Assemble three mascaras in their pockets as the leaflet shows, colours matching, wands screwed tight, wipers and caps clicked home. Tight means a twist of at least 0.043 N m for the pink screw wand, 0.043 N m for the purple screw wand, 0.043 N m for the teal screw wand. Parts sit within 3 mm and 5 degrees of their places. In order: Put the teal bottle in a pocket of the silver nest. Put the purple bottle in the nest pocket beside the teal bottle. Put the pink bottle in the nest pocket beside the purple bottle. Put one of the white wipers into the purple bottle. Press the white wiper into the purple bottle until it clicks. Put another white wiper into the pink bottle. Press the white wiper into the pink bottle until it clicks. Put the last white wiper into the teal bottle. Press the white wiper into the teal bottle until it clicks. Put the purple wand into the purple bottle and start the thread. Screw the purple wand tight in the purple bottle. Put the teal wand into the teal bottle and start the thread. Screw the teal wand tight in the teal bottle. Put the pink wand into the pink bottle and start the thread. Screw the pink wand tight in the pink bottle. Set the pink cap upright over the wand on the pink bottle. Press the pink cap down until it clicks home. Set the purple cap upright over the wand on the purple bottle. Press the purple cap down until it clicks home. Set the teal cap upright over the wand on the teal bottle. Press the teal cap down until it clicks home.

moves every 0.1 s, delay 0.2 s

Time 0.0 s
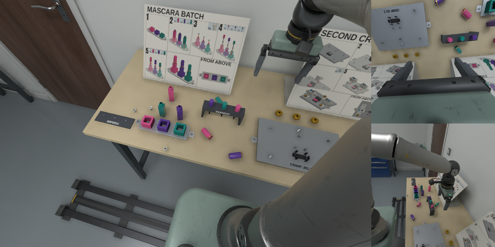C558 R570595348500600500404500527110e547518263

hold
B500502500
B500508500
B500516500
B500523500
B499531500
B499538500
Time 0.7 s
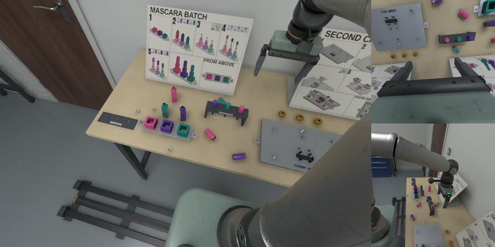C558 R570595348500600500404500527110e548518262

B500544500
B500549500
B499555499
B499560499
B500563500
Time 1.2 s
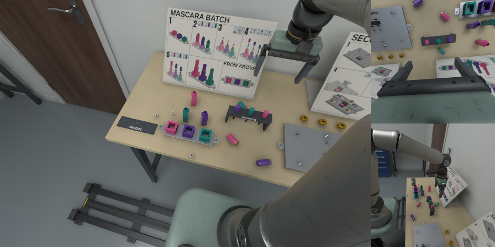C558 R570595348500600500404500527110e550518262

B499566500
B499568500
B500570500
B499570499
B499569499
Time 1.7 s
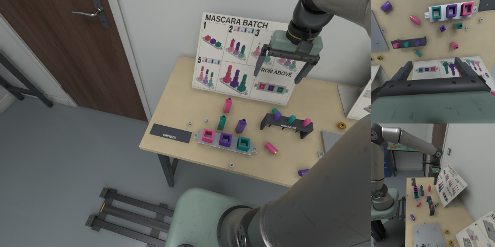C558 R570595348500600500404500527110e551518262

B499568500
B499566500
B499564500
B499560500
B500555500
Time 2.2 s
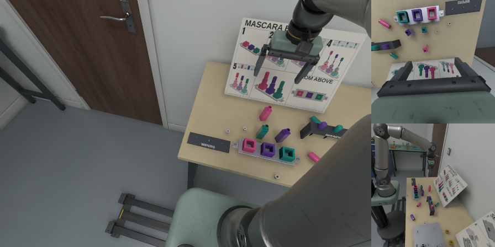C558 R570595348500600500404500527110e551518262

B499549499
B499543499
B500538500
B499531500
B499524500
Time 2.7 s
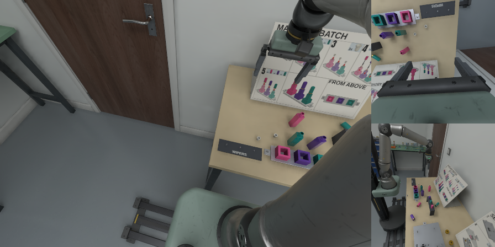C558 R570595348500600500404500527110e549518262

B500516500
B500508500
hold
hold
hold
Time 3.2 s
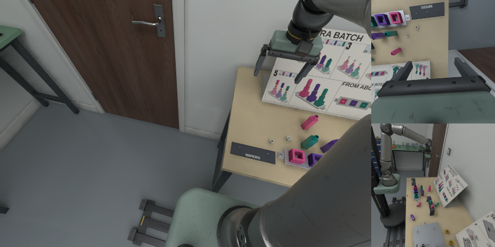C558 R570595348500600500404500527110e547518263

hold
R510506493500500500460
R521512484500499500460
R532518476500499500460
R539523471500499500472
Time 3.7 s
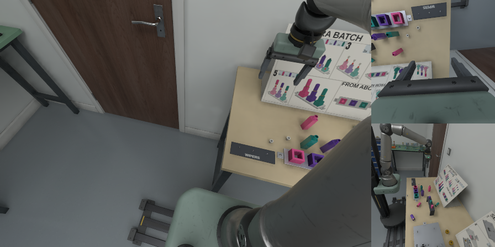C558 R573597346500600500404500527078e548517262

R543525469
R543524468
R542525468500499500500
R542525468
R540525470
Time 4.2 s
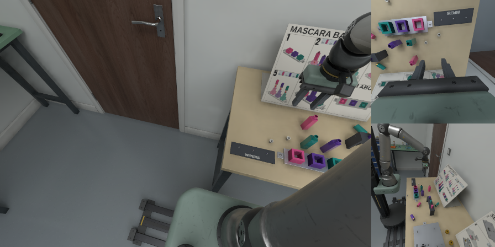C558 R595610330500600500403500525042e550517259

R536526473499499499500
R523525483
R510522493
R503513498
R501505500
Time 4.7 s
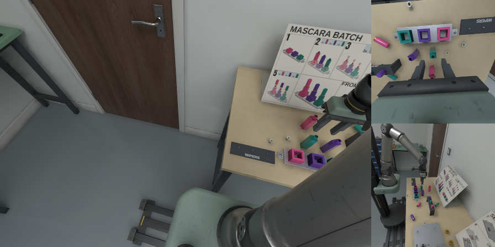C558 R612624317500600500403500524042e555518264

hold
hold
hold
R498509500
R497519500501501500500
R498524501
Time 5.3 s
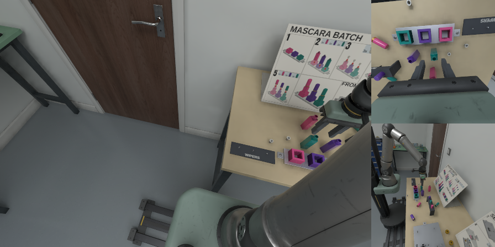C558 R613627317500600500403500524042e557519266

R499523500
R499518500
R500512500
R500506500
hold
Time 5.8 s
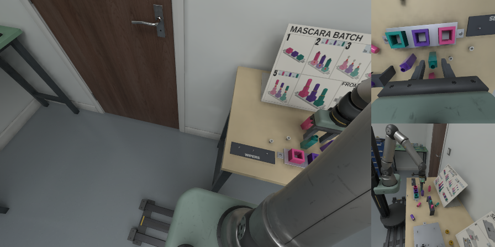C558 R612637316500600500403500525042e559521271

hold
R500500500500500500472
hold
hold
hold
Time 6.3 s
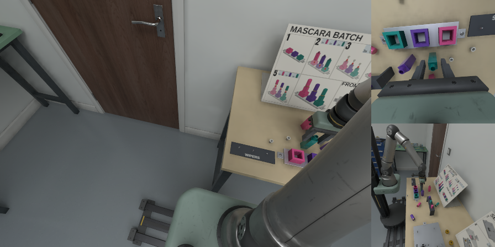C558 R612639317500600500403500524025e559521272

R501498499
R504489496500500500492
R510479489
R521475477
R530475467500501500500
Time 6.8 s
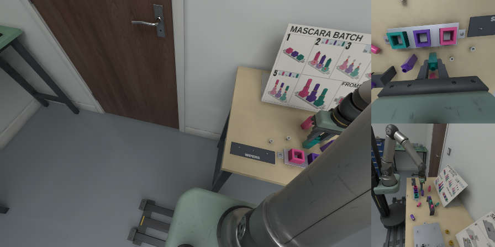C558 R613636315500600500403500524021e559521271

R534477462
R532483463
R522498476
R510511489
R503511497
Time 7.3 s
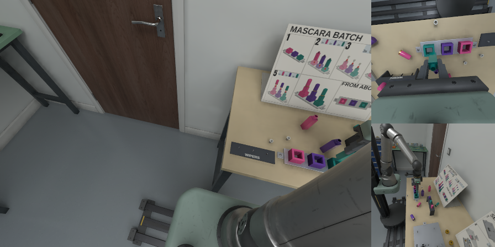C558 R629624297500600501403500525021e560519262

hold
hold
hold
R500507500
R500514499500501501500
R500517500
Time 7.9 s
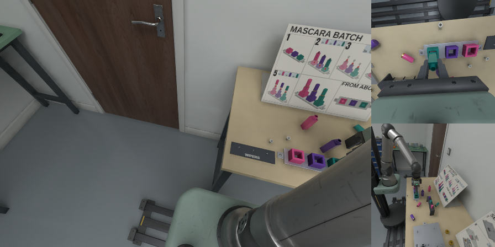C558 R630628296500600500403500525021e562519264

R500516500
R500514500
R500510500
R500505500
hold
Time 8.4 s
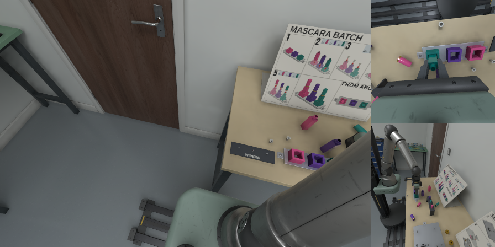C558 R630636296499600500403499526021e565521268

hold
R500501500500500500516
hold
hold
hold
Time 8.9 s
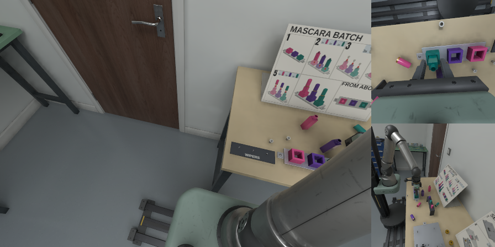C558 R630637296499600500403499526037e566521269

hold
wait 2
R500489500500500500505
R500478502500498500500
R499472514500489500500
R499471529500480500500
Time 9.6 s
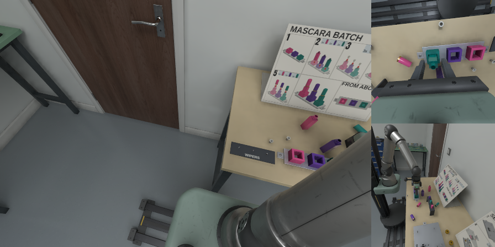C558 R630634296499600500403499526042e565521268

R499477538500477500500
R499486538500479500500
R499501525500487500500
R499511509500495500500
R500510501
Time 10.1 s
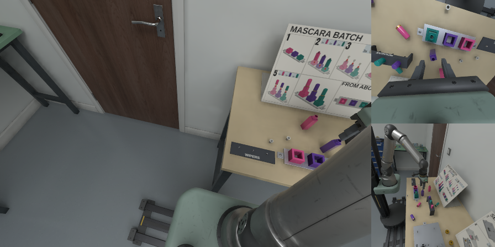C558 R630622312499600500400499491042e563521268

hold
hold
R500501500
R500501500
hold
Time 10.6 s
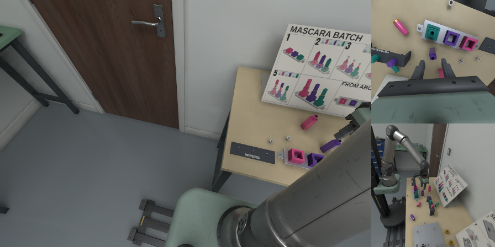C558 R630626313499600500401499489042e564522271

hold
R500510499500496500500
R501520498500492499500
R501524498e505505512
R500523499500498500500
R499519500
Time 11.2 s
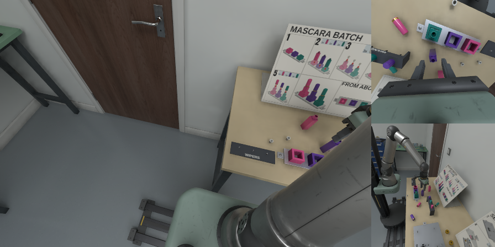C558 R630630313500600500401500484042e566522272

R500513500
R500506500
hold
hold
R500499500500500500471
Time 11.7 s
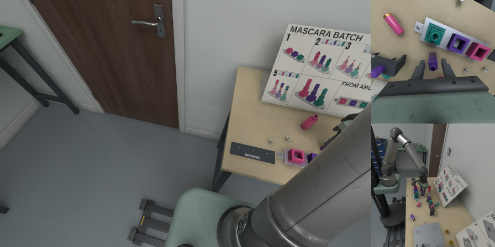C558 R630639313500600500402500482042e568525277

hold
hold
hold
R500499500500501500500
R499490499500504500500
R496479497500508500500
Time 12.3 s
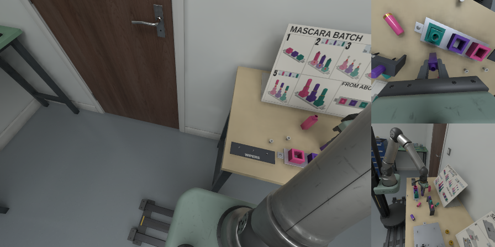C558 R630639312500600500402500482021e568524277

R486471488500515500500
R475470480500521500500
R468477474500523500500
R468488475500521500500
R479501484499514501500
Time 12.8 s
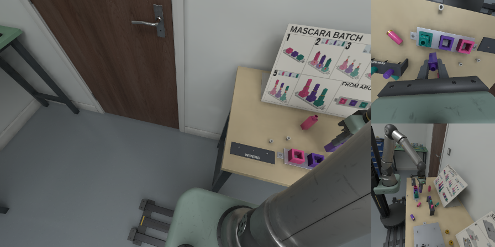C558 R624627308500600500400500504021e560519266

R492511493499506501500
R499511499
hold
R500501500
hold
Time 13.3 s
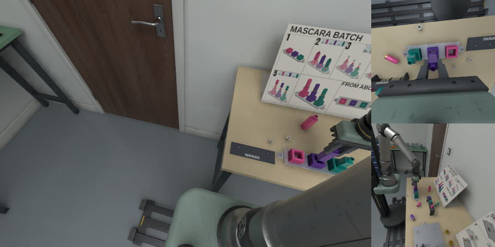C558 R615628300500600500403500526021e555517257

hold
hold
R500506500
R500513500
R500517500
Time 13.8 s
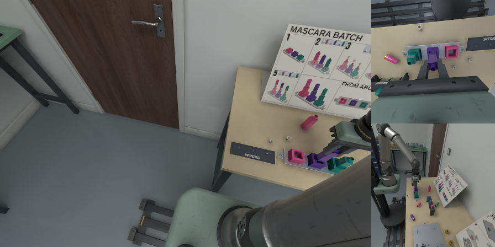C558 R615628300500600500403500525021e555517257

R500516500
R500513500
R500510500
hold
hold
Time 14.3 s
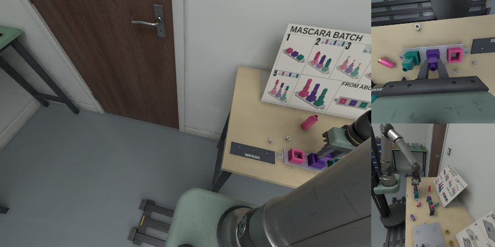C558 R615636300500600500403500525021e557518262

hold
R500501500500500500516
hold
hold
hold
hold
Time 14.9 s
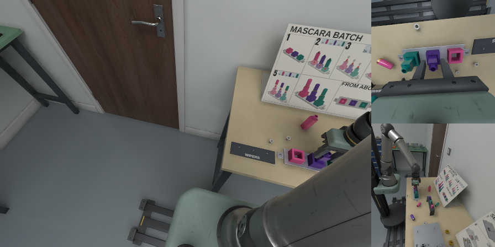C558 R615637300500600500403500526037e558519263

hold
hold
hold
R500487501500500500505
R501474505500498500500
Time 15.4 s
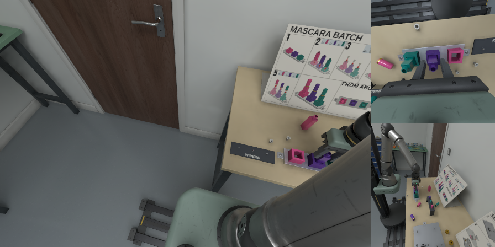C558 R615637300500600500403500525037e558519263

R504472523500493500500
R508478543500488500500
R510484554500486500500
R510487555500486500500
R510490555500486500500
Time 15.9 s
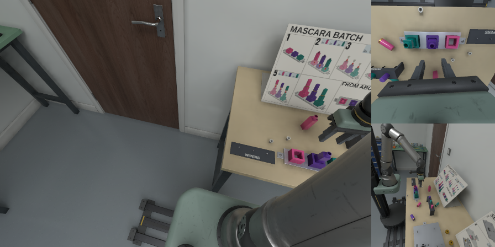C558 R617625313500600500401500513042e557518263

R509494550501487500500
R506504533501492500500
R503514514500496500500
R501512504
hold
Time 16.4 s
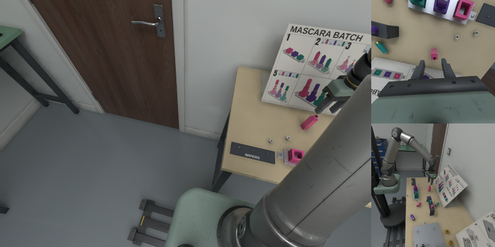C558 R621624337500600500400500492042e562524280

hold
hold
hold
R498510500
R496520500501501499500
R497525500
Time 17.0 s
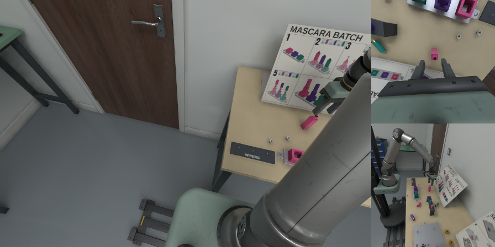C558 R621626338500600500400500491042e563525282

R498524500
R500519500
R500513500
hold
R500502500
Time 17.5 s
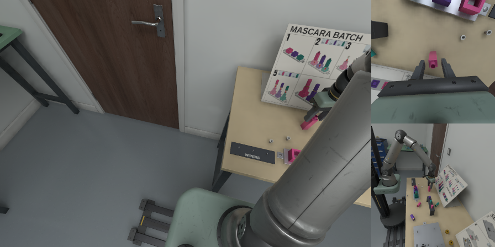C558 R620637337501600500400501492042e565528286

hold
hold
R500500500500500501471
hold
hold
hold
